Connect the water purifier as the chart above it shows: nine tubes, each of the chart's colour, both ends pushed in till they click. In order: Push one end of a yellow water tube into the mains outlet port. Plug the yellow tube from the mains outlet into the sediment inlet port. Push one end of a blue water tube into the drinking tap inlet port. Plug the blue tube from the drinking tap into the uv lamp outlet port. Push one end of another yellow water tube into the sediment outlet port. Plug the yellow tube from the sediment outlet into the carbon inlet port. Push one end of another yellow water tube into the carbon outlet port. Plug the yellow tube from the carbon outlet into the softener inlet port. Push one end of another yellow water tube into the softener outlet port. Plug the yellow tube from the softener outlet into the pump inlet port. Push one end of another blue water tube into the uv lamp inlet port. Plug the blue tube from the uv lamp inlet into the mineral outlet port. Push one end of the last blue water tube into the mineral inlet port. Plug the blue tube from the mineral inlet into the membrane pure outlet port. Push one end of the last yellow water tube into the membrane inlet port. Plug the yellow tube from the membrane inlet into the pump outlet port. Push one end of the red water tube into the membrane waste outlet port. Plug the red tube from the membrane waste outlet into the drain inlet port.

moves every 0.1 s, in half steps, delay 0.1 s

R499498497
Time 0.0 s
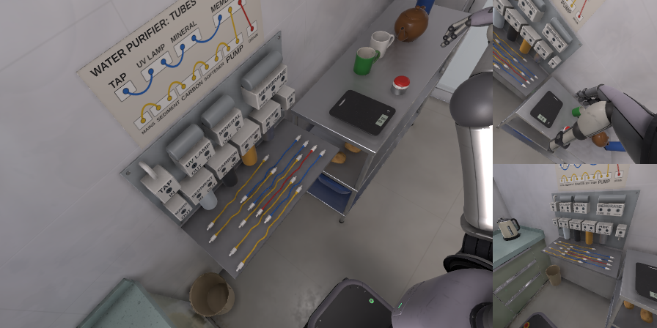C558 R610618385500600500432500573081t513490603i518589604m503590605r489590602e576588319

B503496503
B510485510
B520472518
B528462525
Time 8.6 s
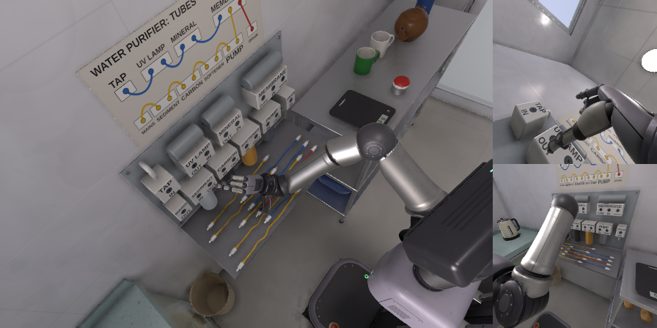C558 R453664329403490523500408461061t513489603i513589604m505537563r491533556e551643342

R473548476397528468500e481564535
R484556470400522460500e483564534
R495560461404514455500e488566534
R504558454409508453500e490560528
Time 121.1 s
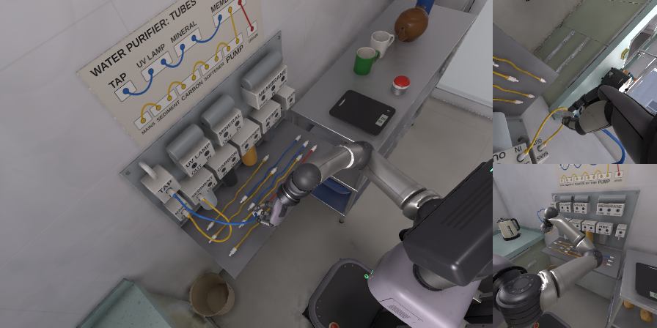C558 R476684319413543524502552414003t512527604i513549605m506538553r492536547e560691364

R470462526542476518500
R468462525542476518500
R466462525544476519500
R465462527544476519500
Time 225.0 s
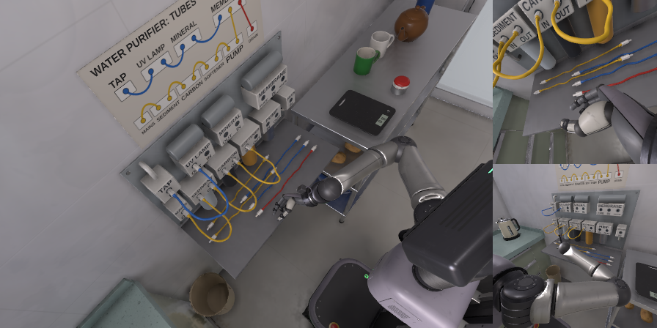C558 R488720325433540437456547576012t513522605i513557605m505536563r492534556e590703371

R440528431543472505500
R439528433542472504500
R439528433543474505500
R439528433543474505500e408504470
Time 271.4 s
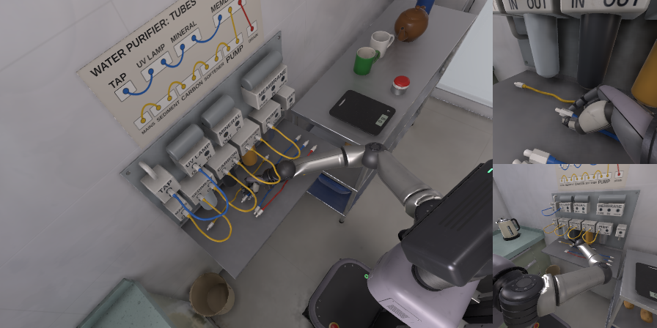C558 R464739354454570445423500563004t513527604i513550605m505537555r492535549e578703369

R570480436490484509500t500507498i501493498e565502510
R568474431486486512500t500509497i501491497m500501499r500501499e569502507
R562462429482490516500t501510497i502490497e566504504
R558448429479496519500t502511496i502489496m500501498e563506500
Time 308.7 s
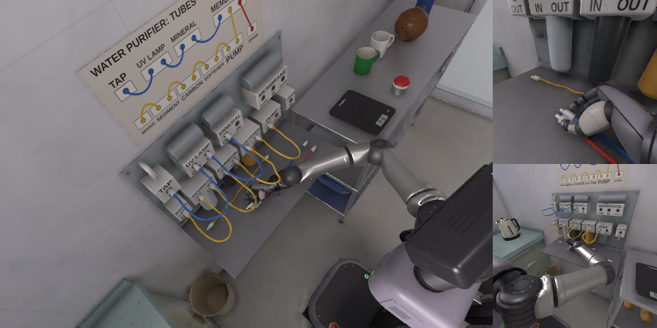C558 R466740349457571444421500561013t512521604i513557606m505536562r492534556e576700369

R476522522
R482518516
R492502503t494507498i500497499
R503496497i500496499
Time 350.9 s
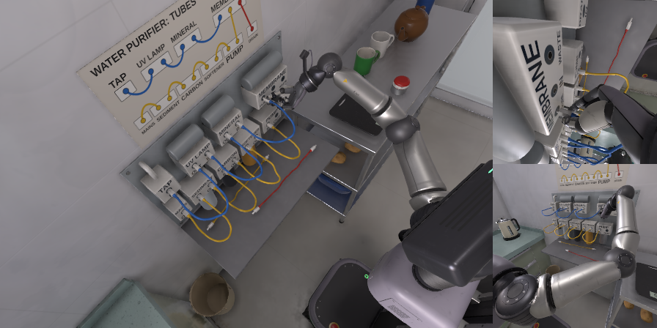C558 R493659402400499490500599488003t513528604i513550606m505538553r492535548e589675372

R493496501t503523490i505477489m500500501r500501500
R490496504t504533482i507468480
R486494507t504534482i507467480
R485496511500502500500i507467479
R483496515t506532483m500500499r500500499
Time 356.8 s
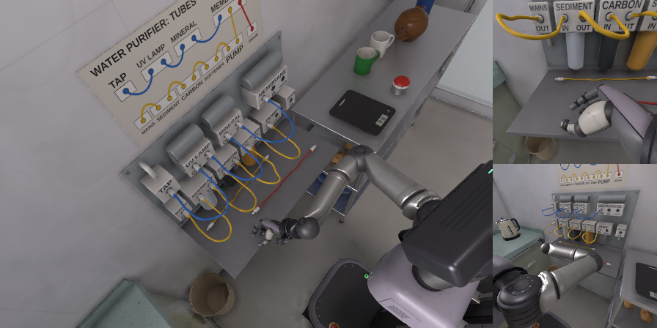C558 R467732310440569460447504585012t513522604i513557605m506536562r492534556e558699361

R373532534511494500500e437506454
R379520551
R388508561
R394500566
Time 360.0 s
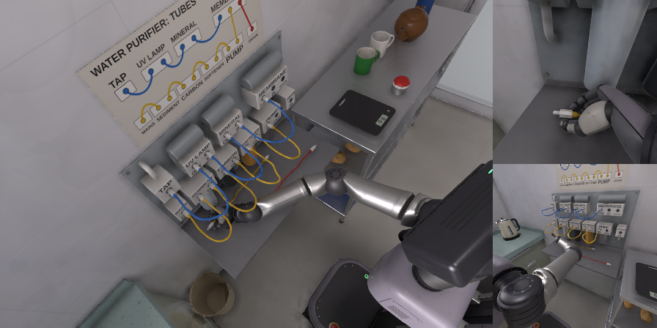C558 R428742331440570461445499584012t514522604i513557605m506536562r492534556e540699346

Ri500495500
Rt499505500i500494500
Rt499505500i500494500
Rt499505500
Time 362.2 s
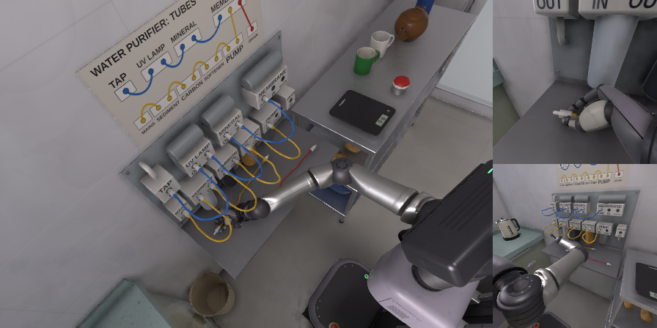C558 R438738325450569448428500569004t513527605i513549606m506538553r492536547e549696356

R569484444492460508500t501516495i502487496r500500499
R568476442489468511500t501517495i502485495
R566464441486478514500t502517494i503483494
R563454442480488518500
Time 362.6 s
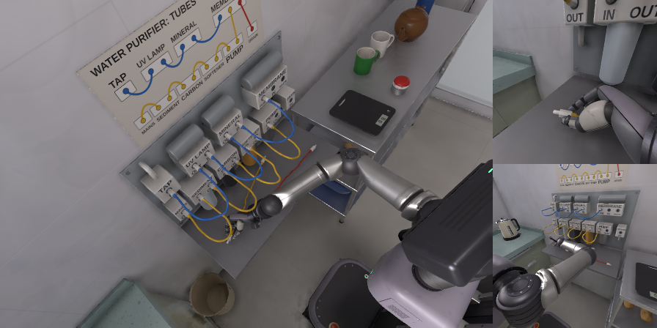C558 R450736316459565435415499553003t513528605i513550606m506538553r492536547e557695361

R561438443476498522500e561562519
R559424447470504526500t501517494m500500499e563578511
R555408456468510530500
R551396465468510534500
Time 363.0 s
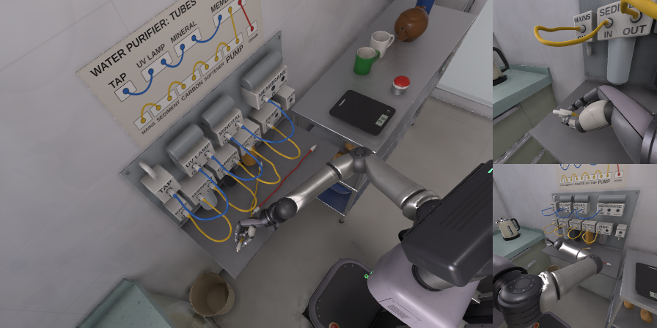C558 R460725306453550427414496552003t514528605i514550606m506538553r492536547e566705364

R546386474467512536500
R538380481469510537500e533562483
R532374490469512537500
R527370498470512535500
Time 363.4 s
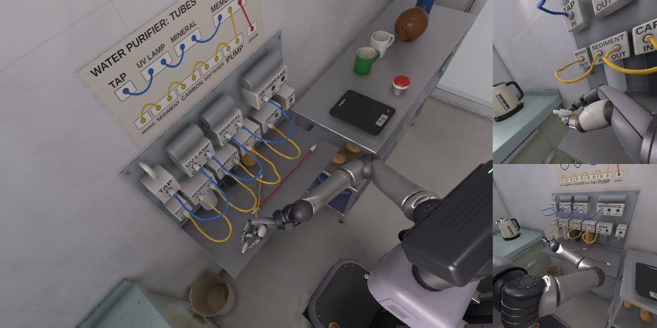C558 R467706302441526423419489558003t514528605i514550606m506538552r492536547e572715362

R524368506471512533500
R522366509472514530500
R522368514474514526500e478514484
R525370517476514522500t501512496i501487495
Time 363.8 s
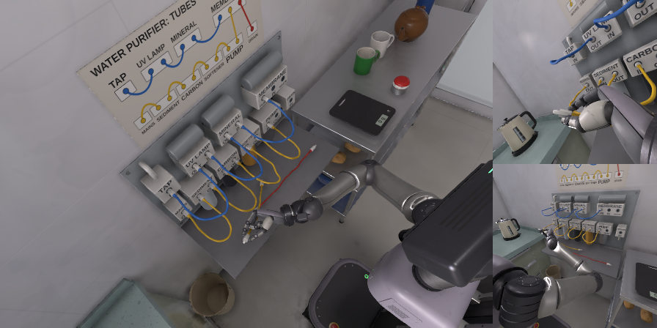C558 R470684304433502426426486566003t514528605i514550606m506538552r492536547e571719360

R524384521477514519500t502514496i502486495
R526398522483512515500t502515495i503484494
R525410523487512510500t501515495i502486495
R527416524490510509500t500510497i501490497e496448524
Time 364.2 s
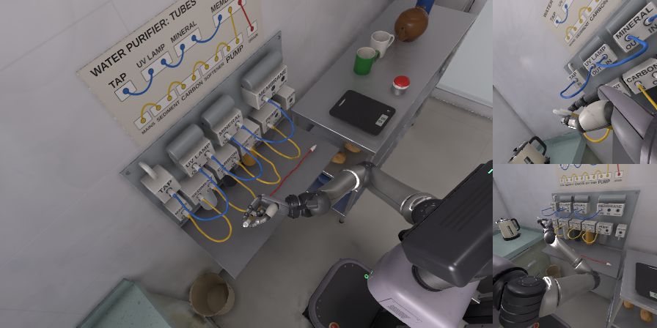C558 R474665307428487431433487573003t514528605i514549606m506538552r492536547e568716360

R528418527492510508500t500509497i501491497m500500501r500500501e507428535
R528424527493510506500m500500502e514420538
R521444517496508505500e511440526
Ri501491497r500500501
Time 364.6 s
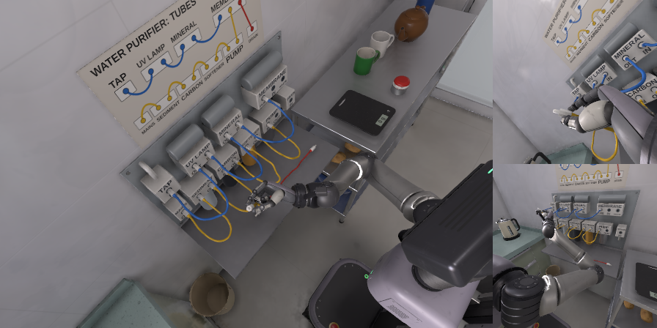C558 R479652312425481436437488577004t514527605i514550606m506537554r492536547e569705365

R504488502
hold
hold
hold
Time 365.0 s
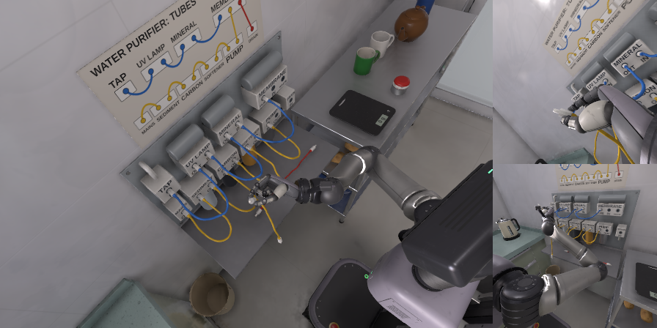C558 R479649313425480437439488578004t514527605i513550606m506538554r492536548e569704366

hold
hold
hold
hold
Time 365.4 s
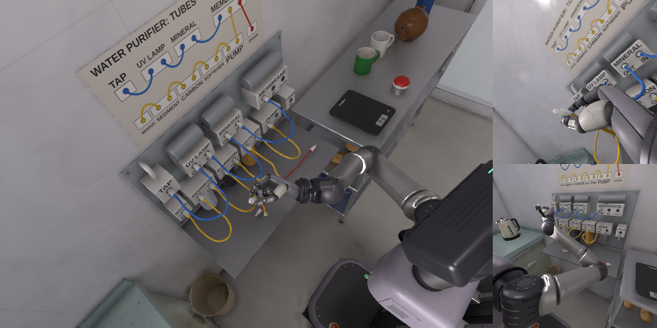C558 R480649313425480437439488578004t514527605i513550606m506538554r492536548e570704366

hold
hold
hold
hold
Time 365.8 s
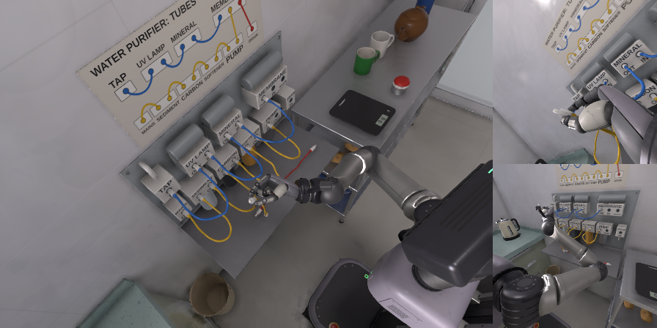C558 R479649313425480437439488578004t514527605i513550606m506538554r492536548e570704366

R527500524486502492500e540474519
R554498553471504486500t500512497i502489497e589446537
R579498576458506480500i502488496m500500499e633424545
R586496584455508479500t500513496i502487496r500500499e652414535
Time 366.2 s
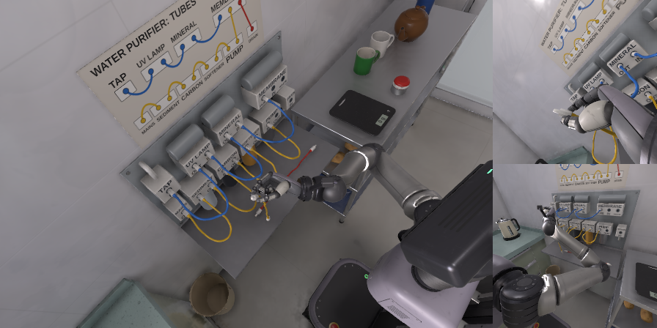C558 R484649318423478440439498579004t514528605i513550606m506538554r492536548e580698370

R586496584453508478500t500515495i502485494e664408517
R586496586454508476500t500517494i502483493
R586496586453508478500t501519493i503481492
R586496586454508476500t501521492i504480492e653452462
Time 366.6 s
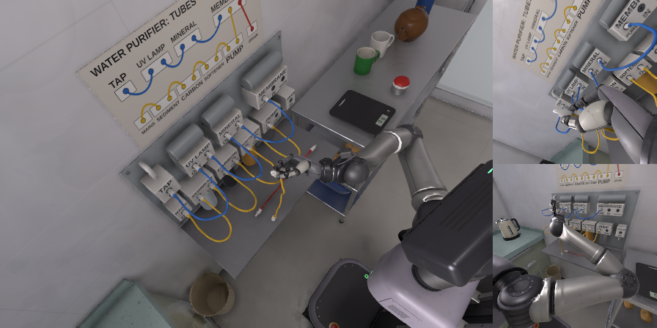C558 R498649333417474450444526579003t514528605i513549606m506538553r492536547e606685372

R583496587453508478500t502523491i504478490e637460451
R580496588453508478500m500500499
R574500592453508478500t503522491
R566504595453506478500
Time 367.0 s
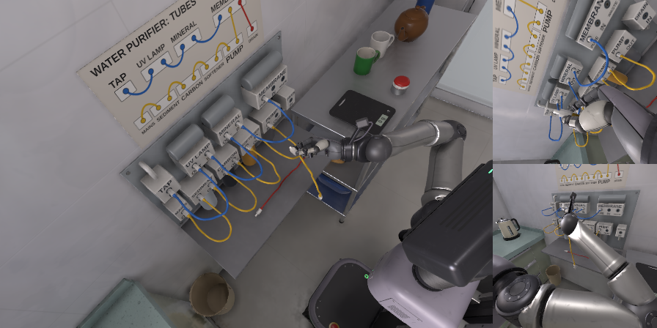C558 R511649348412473461453553571003t513528605i513549606m506538553r492536547e627680364

R556508599453506478500
R548512603453506478500t502516494i503484494
R539516603455506479500t502511496i502489496
R533518607455506479500
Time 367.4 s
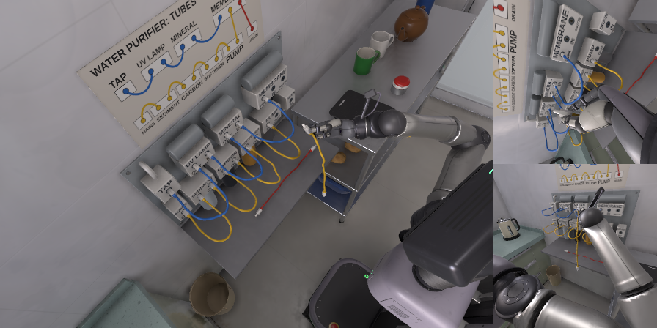C558 R520650365407475472463575555003t513528605i514549606m506538552r492536547e634681360

R531518608453508478500
R526518608454508476500t501512497
R514520601454508476500
R497520594454506476500t501513497i502487496
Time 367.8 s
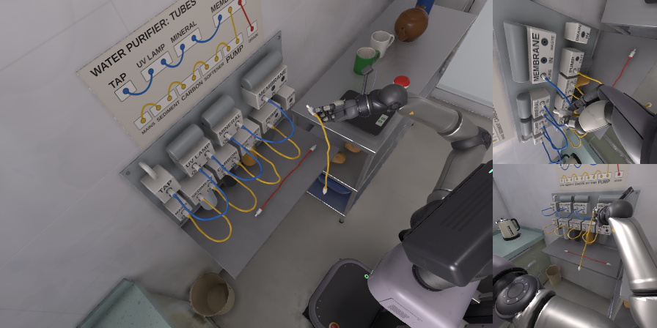C558 R525654384404481481476590535003t514528605i513550606m506538552r492536547e632680362

R472520582455508479500t502512496i502488496
R449520570456508480500e410494545
R431520556460508481500t502514496i502486495
R424518546462506482500t501511497i501488496
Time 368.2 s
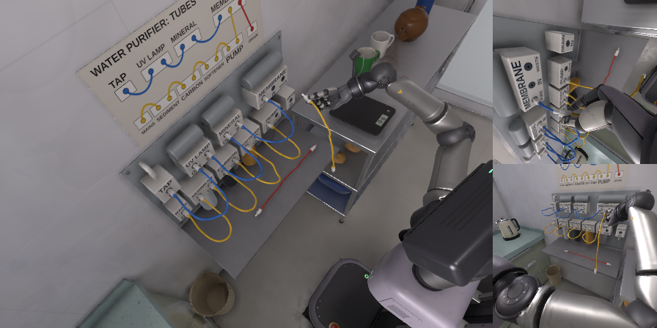C558 R521657397401489488488599511003t514528605i514550606m506538552r492536547e619679368

R428514537469506485500t500513496i502487495
R439508531477506488500t500515495i502485494
R449506529482504490500t501513496i502487496
R458500528486504492500t501512496i501488496
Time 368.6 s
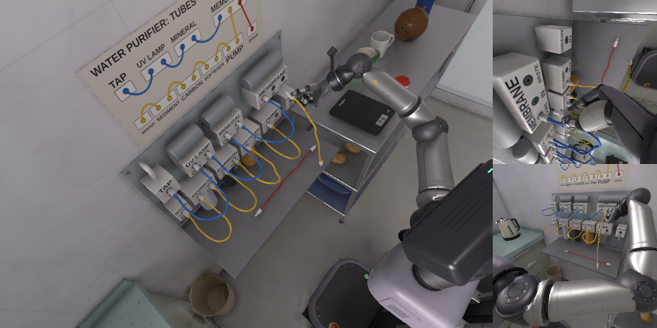C558 R510660404400496493497600494003t512528605i513550606m506538552r492536547e605677372

R472500521i502488496
hold
hold
hold
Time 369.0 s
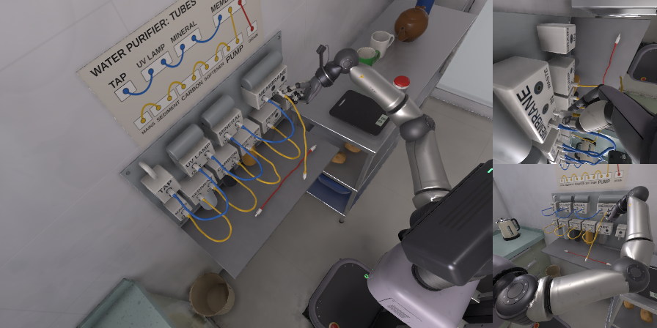C558 R505661408400499494500599489003t511528605i513550606m506537552r492536547e599675372

hold
hold
hold
hold
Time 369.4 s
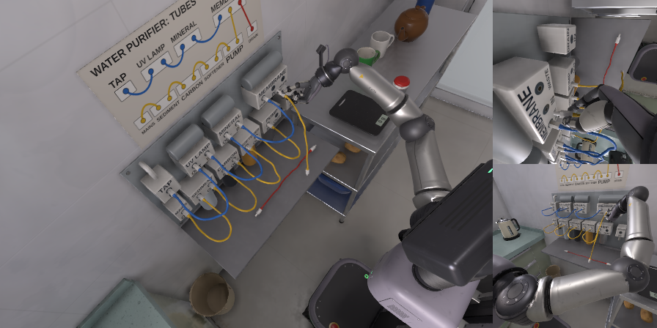C558 R505661408400499494499599489003t511528605i513550606m506537552r492536547e599675372

R500496496
hold
hold
hold
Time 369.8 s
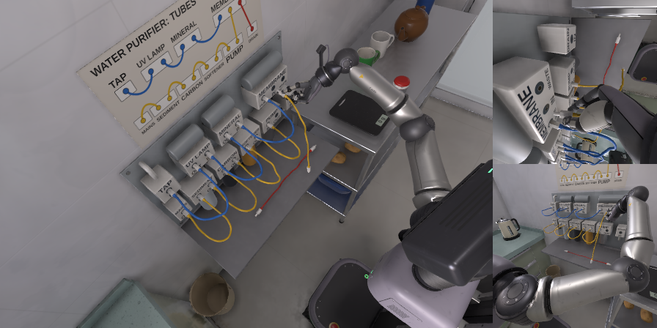C558 R505660408400499494499599489003t511528605i513550606m506537552r492536547e599675372

hold
hold
Rt504512497
R499498497
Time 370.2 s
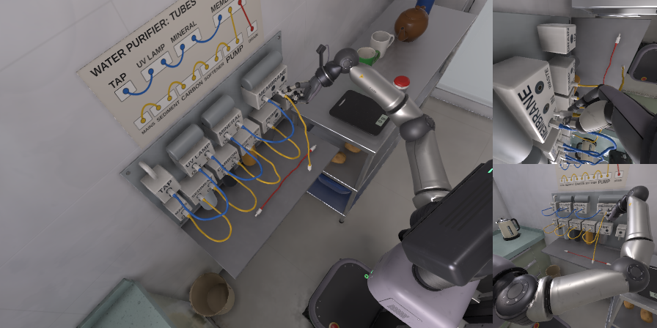C558 R505660408400499494499599489003t511528605i513550606m506537552r492536547e599675372

hold
hold
hold
hold
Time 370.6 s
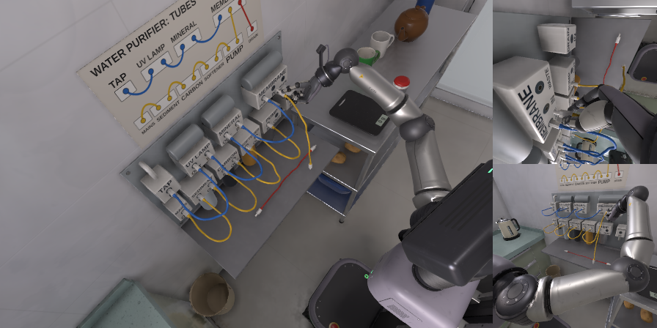C558 R505660408400499494499599489003t512528605i513550606m506537552r492536547e599675372

hold
hold
hold
Rt501512496
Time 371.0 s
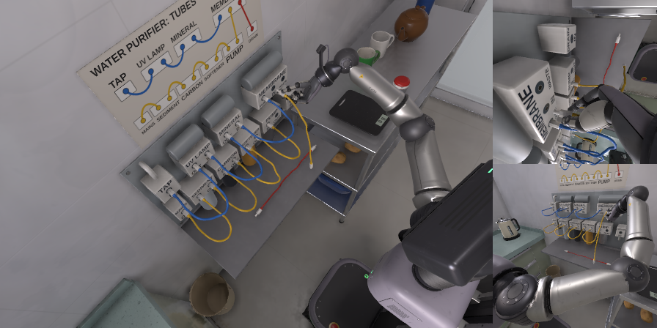C558 R505660408400499494499599489003t513528605i513550606m506537552r492536547e599675372

hold
hold
hold
R494500504
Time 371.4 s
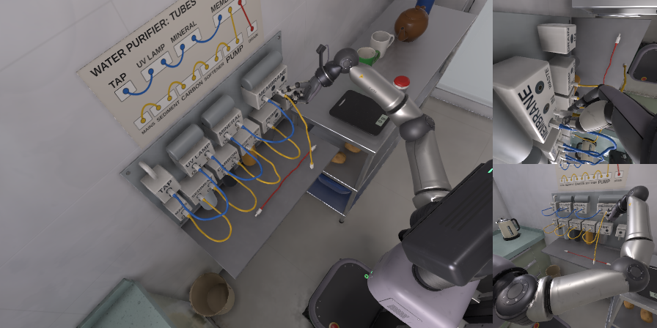C558 R505660408400499494499599489003t512528605i513550606m506537552r492536547e599675372

R486502512
R482502516
R482498516
R486494512
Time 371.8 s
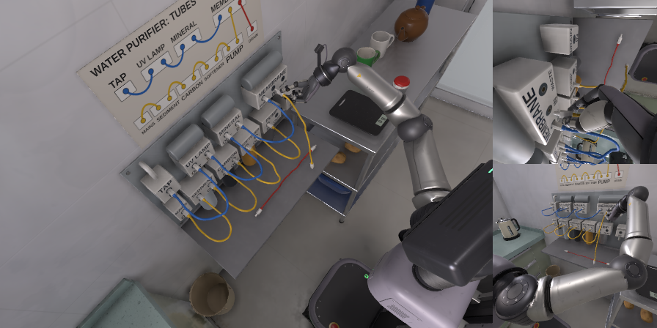C558 R503661410400499494500599489003t511528605i513550606m506537552r492536547e596674372

R491492507499498502500
R495492502
R497490501t502512496i502486495
Rt503514496i503484495
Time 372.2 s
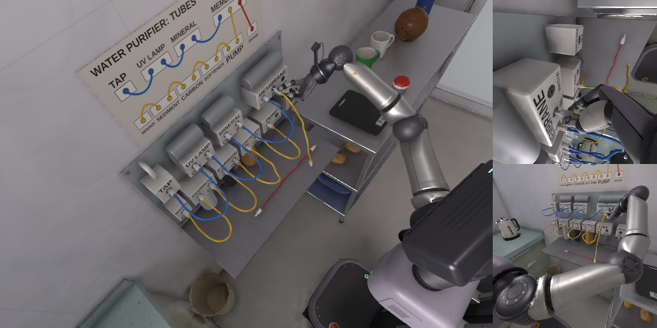C558 R502660411400498493499599489003t511529605i513551606m506537552r492536547e593674372

R498492499500500500500t502516495i503482494
Rt503517494i504480492
Rt503519493i504477491
Rt503521491i505475489
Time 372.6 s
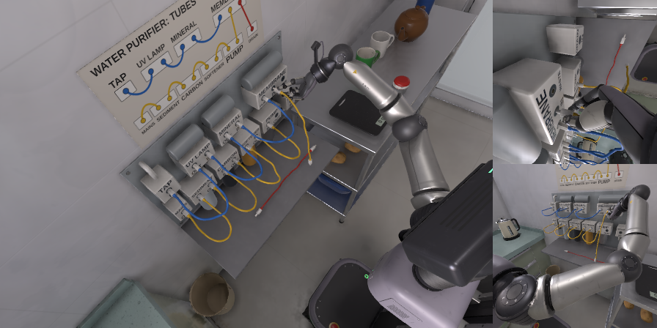C558 R502660411400499493499599489002t512530605i513551606m506537552r492536547e593673372

hold
hold
hold
hold
